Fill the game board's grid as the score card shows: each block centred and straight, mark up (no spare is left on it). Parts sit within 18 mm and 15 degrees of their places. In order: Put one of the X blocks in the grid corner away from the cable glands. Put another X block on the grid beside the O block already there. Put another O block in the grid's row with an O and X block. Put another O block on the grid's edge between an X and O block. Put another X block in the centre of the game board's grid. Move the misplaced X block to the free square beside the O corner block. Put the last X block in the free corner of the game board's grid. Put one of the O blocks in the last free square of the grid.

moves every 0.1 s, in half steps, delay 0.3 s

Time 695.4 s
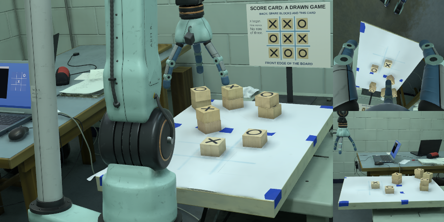C518 R515585586500600500421500562142t500418647i571541647m429541647e490496509

hold
R502492501
R501476503e498480499
R501460503501500498500e498460499
R503454503e498450499
R503466503e499454504
R499478497499500502500e500462506
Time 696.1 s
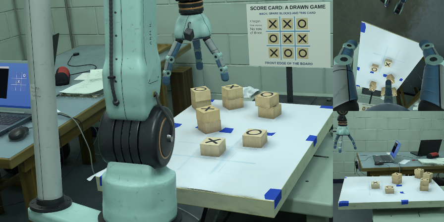C518 R515581586500600500421500562142t500418647i571541647m429541647e489495508

R496496494
hold
hold
R497494497500500500500
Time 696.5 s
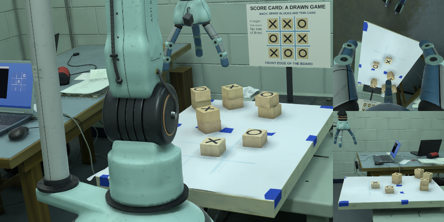C518 R516574587501600501421500562142t500418647i571541647m429541647e489485509

hold
hold
B504504500
B510510500
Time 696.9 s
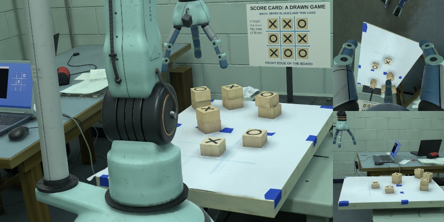C518 R515575586500600500421500562142t500418647i571541647m429541647e489485509

B516517500
B521523499
B525527499
B529531499
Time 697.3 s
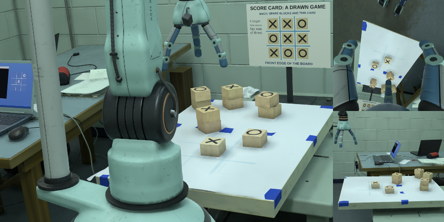C518 R515575589500600500421500562142t500418647i571541647m429541647e489485512

B531533500
B532534500
B531533499
B530532499
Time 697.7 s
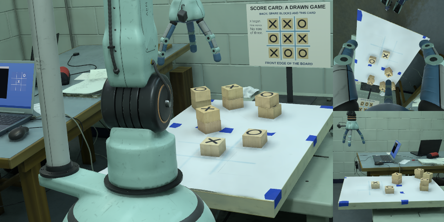C518 R512575606500600500421500562142t500418647i571541647m429541647e486485527

B527528499
B523524500
B517518500
B511512500
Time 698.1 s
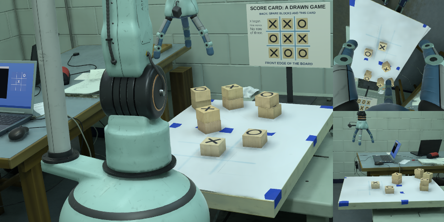C518 R509575626500600500421500562142t500418647i571541647m429541647e483485547

B505506499
hold
hold
hold
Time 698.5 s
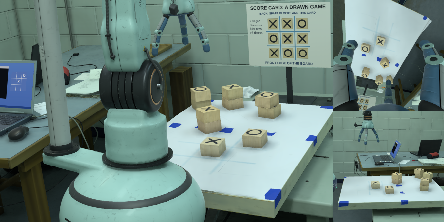C518 R508575636500600500422500562142t500418647i571541647m429541647e481485559

hold
hold
hold
hold
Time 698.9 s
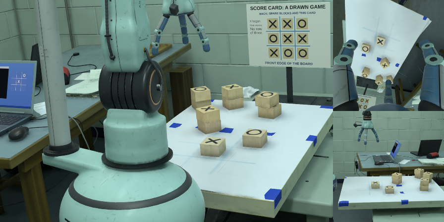C518 R508575636500600500422500562142t500418647i571541647m429541647e481485559

R504500512500502500500t500508500i493496500m507496500
R509500529500504500500t500512500i490494500m510494500
R515500552498508499500t500511500i490495500m509495500
R520500573498512499500t500508499i491495499m509495499
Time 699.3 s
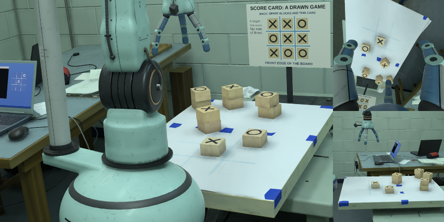C518 R508575636500600500422500562142t500419647i570541647m430541647e481485559

R526502591498514499500t500506500i491495500m509495500
R528504598500514500500t500505500i491494500m509495500
R529516600500516500500t500506500i490494500m510494500
R527532593499516497500t500507500i491495500m509495500
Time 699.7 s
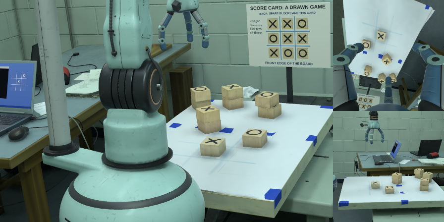C518 R512574649500600498426501568116t500433647i557533647m443533647e485486570

R523556583499516497500t500508500i496498500m504498500
R519578569501516498500t500508500i497499500m503498500
R516592555500516500500t500499500i495497500m505497500
R513596545500516500500t500510500i481489497m519489497
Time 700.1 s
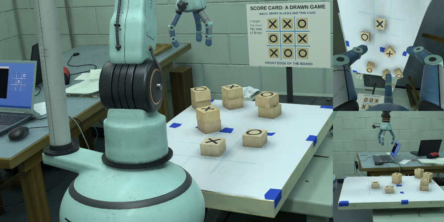C518 R518579670500600496435503576094t500441647i546526647m454527647e492493591

R513600539501516498500t500503500i501500500m500500499
R511602534501516498500t500501500i504502500m496502500
R510602531500516500500t500499500i509505501m491505501
R510602531500516500500
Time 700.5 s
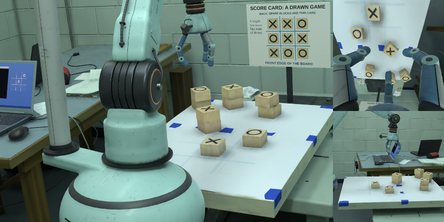C518 R522599682500600495445504583072t500449647i535520646m465520646e497504608

R509590527500514500500
R507574522500512500500
R505554515501508498500
R503534510501506498500
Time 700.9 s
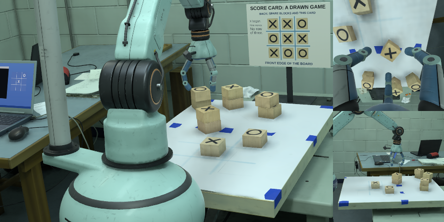C518 R524621689499600493455506589085t500449647i543525647m457525647e501516621

R500514504
hold
hold
R500500500
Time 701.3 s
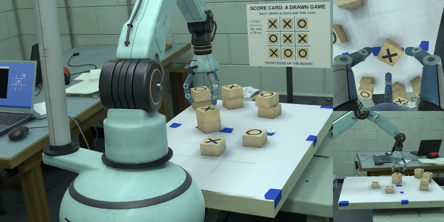C518 R525632693499600493461506592085t500449647i543525647m456525647e503524627

hold
R500506500
R499518502
R501532503
R502544501499500502500
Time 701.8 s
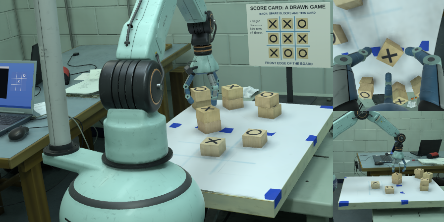C518 R525632693500600493461506592085t500449647i543525647m456525647e503524627

R500546500
R500534500
R500518500
hold
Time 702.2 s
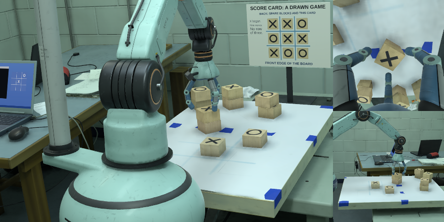C518 R525638693499600493461506592085t500449647i543525647m456525647e504528629

hold
hold
Rt500512500i490494500m510494500
hold
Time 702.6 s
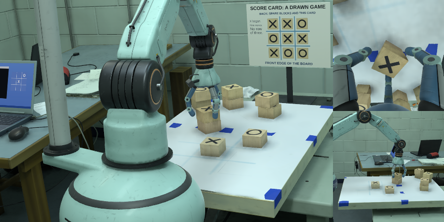C518 R525643693499600493461506592085t500449647i543525647m456525647e504531631

Rt500512500i489494500m510494500
Rt500509500i496498500m504498500
Rt500502499i495498499m505498499
Rt500503498i490495497m510496497
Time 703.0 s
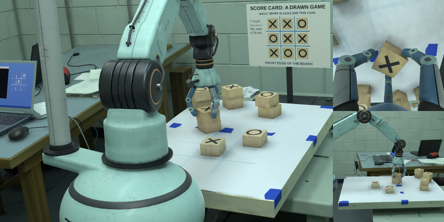C518 R525643693499600493461506592067t500460647i537520647m463520647e504530631

Rt500507497i484492495m516492496
Ri485494496
R500492500500498500500m514494496
R498480499
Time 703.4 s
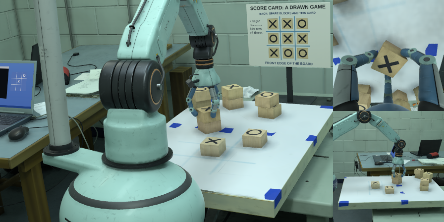C518 R525643693499600493461506592062t500464646i536518647m464519646e504530631

R489468483500492500500
R475462457500484500500
R464464431500476500500
R453474414500472500500
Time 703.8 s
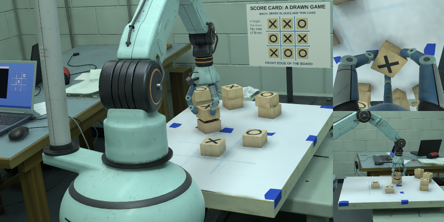C518 R525640692499600493459506591061t500464646i535518646m464518646e504529630

R447482406498470499500
R446490403498470499500
R445496401500470500500
R444500403498470499500m515495497
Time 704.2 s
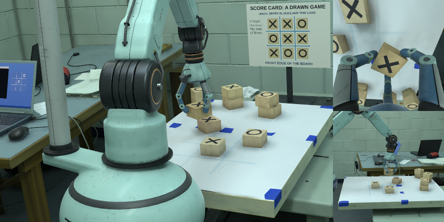C518 R516634677501600494443505582061t500464646i535518646m464518646e499515621

R444506403497468501500
R448516404497470501500
R454524412500472500500
R458528425500474500500
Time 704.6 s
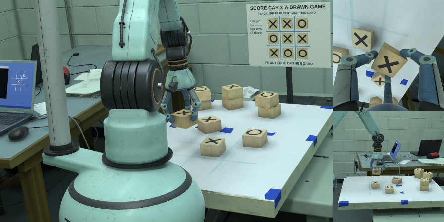C518 R504634655503600494425506566061t500464646i535518646m464518646e493504609

R467526441497480501500
R478518462497488501500
R489510479499494502500
hold
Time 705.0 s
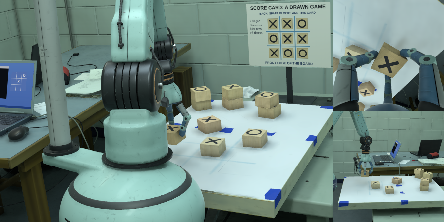C518 R494639637504600495414506550061t500464646i535518646m464518646e488499603

hold
hold
R499508504
R499518504
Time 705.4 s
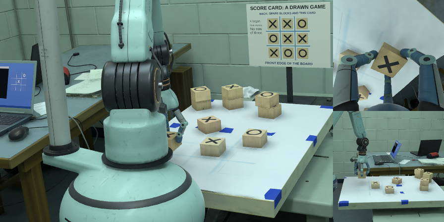C518 R492641633504600495411506546061t500464646i535518646m464518646e487499603

R499532504
R499542502500502500500
R499538502
R500530500
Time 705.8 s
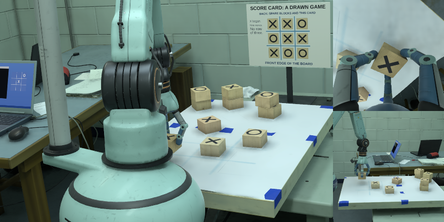C518 R491644634504600494411506546061t500464646i535518646m464518646e487500606

R500522500
R500514500i485496496m515496496
R500506500
hold
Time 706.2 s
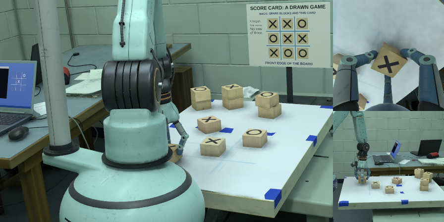C518 R491652634504600494412506547061t500464646i535518646m464518646e488506613

hold
hold
hold
Rt500504499i489496498m512497498
Rt500501500i496499500m504499500
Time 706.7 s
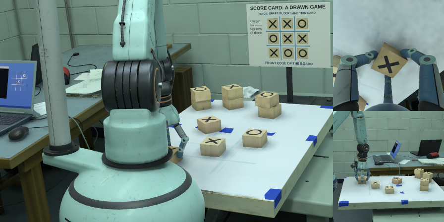C518 R491653634504600494412506547061t500465646i535519646m464519646e488508615

Rt500499500i501501500m499500500
Rt500497500i503502500m497501500
Rt500495500i504502500m496503500
Rt500486501i510507500m490508500
Ri507505500m493506500
Rm496503500
Rt500497500m500501500
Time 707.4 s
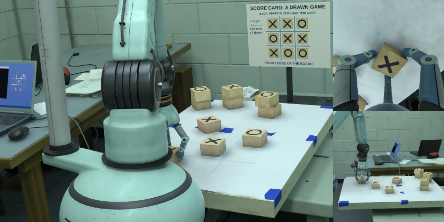C518 R491653634504600494412506547070t500460646i539521647m460521646e488508615

hold
R500498500
R500486500
R500470500
R503448503500504500500
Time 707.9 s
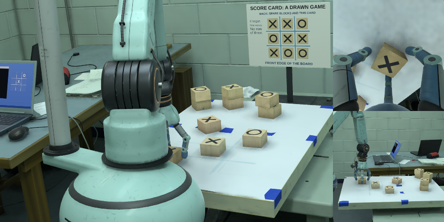C518 R491653634504600494412506547087t500449647i545525647m455526647e488508615

R505430508499512504500
R514426525499522508500
R524428545500530513500
R532444563499534515500
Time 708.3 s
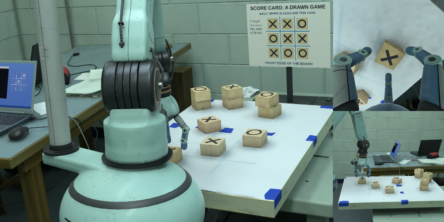C518 R492645634503600494413506549087t500449647i545525647m455526647e488503609

R540458577499536515500
R543476580501536513500
R544484582504536512500
R542492582504534512500
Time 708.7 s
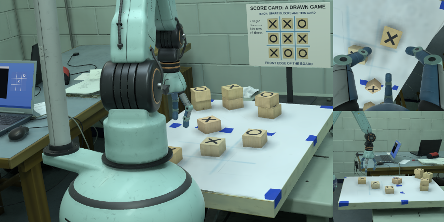C518 R497630645492600495426498568087t500449647i545525647m455526647e490497600

R543496584506536513500
R543500584507536511500
R544502582507536511500
R543502580508534512500
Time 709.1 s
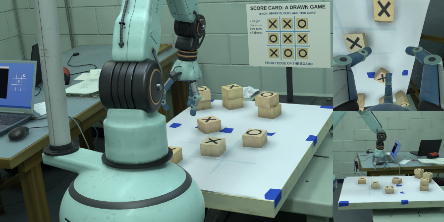C518 R506627663482598500448490585087t500449647i545525647m455526647e497502606

R540502581511534510500
R543502584512536509500
R542502582510536508500
R542502582512536509500
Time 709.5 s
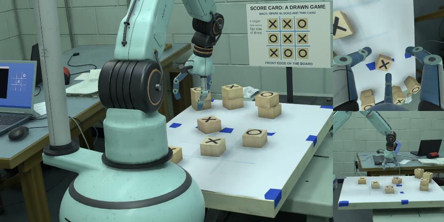C518 R515627682474596511473482595087t500449647i545525647m455526647e504511614

R542502584512536509500
R540502581512536507500
R540502583514536507500
R542502584515536506500
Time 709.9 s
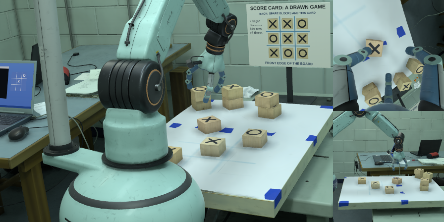C518 R525627701473593525501475597087t500449647i545525647m455526647e510520620

R542502584514536503500
R540502581514536503500
R540502583516536504500
R538500582516536502500
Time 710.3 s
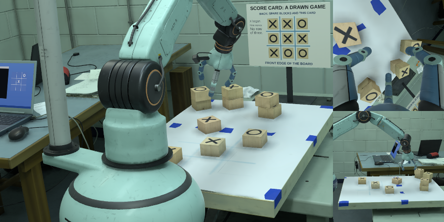C518 R534627719477589540528467590087t500449647i545525647m455526647e514529626

R538500580515536501500
R534502575515532499500
R528502564513526499500
R519500547509520499500
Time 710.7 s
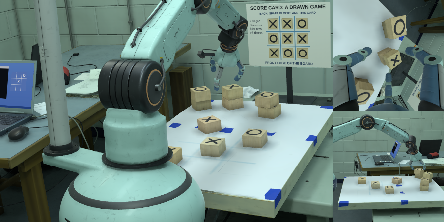C518 R543627738487584553551460576087t500449647i545525647m455526647e516541632

R512500530507514498500
hold
hold
R500500500
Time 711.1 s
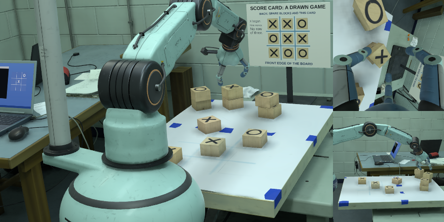C518 R549627750497580560564455563087t500449647i545525647m455526647e516553636

hold
R499500504
R500502511
R499508519
R499528521500498500500
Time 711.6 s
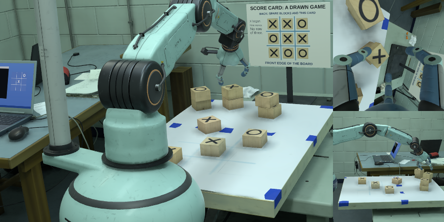C518 R550627751498579562565454561087t500449647i545525647m455526647e516554637

R499546521
R500552513500498500500
R500548504
R502532501
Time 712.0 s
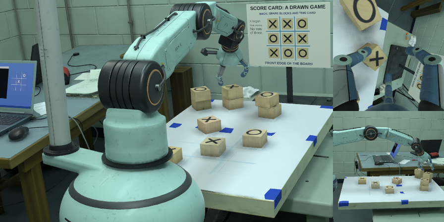C518 R550629754498579561564454561087t500449647i545525647m455526647e516561639

R500520500
R500510500
hold
hold
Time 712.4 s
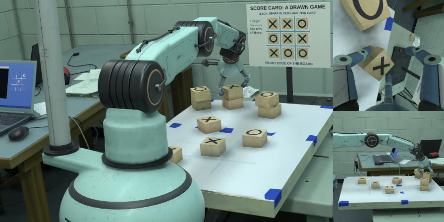C518 R550639756497579561564454562087t500449647i545525647m455526647e516572640

Rt500506500i495498500m505497500
Rt500512500i489494500m510494500
Rt500512500m510494500
Rt500512500i490494500m510494500
Rt500501500i493496500m501499500
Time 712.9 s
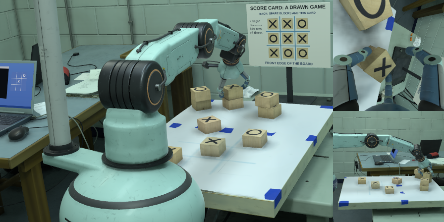C518 R550640756497579561564454562085t500450647i544525647m456525647e516573640

Rt500504499i496498499m505495499
Rt500508497i493496497m511491497
Rt500512497i490495497m515489496
R500498500i492496497
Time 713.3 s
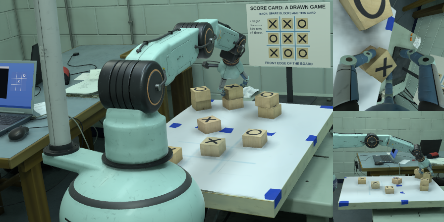C518 R550640756497579561564454562065t500459648i532518647m463523647e516573640

R500488500t500514497i494496498m514486496
R500474496500498500500m512485496
R498466471500494500500i498499500m511485496
R498464442500488500500
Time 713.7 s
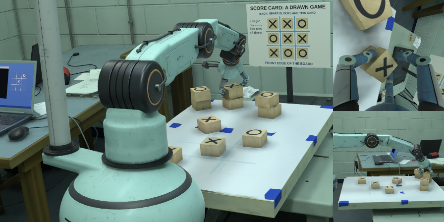C518 R550640756497579561564454562056t500460647i523513644m467524646e516573640

R500468415500486500500m510484496
R499478399498484499500
R497486394497482501500
R495494392497482501500m510483496
